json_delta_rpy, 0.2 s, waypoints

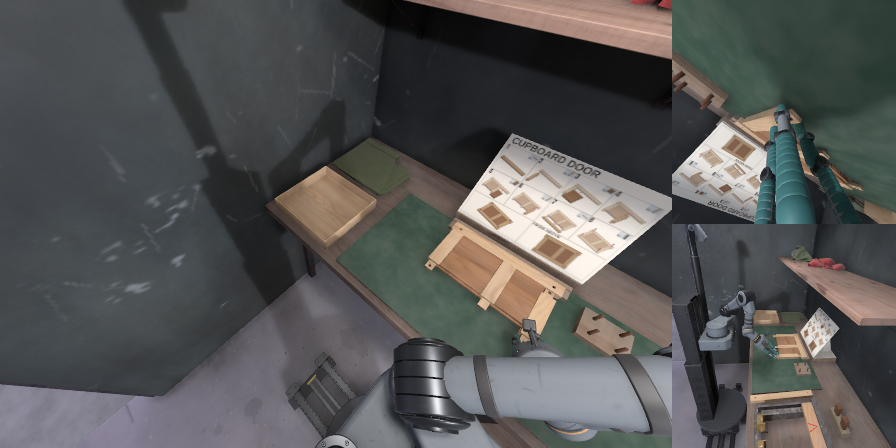R 467 -36 859, 68 0 -73, -73 0 -68, 31. Base. Camera -9 221 1590, 43 43 -80, 71 -71 0

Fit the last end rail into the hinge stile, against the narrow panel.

{"arm": {"position": {"x": 5.2, "y": -0.9, "z": 0.0}, "rotation": {"roll": -0.1, "pitch": -0.3, "yaw": 0.2}, "grip": 0.15}, "base": {"forward": 0.0, "left": -0.4, "turn_left": 0.0}}
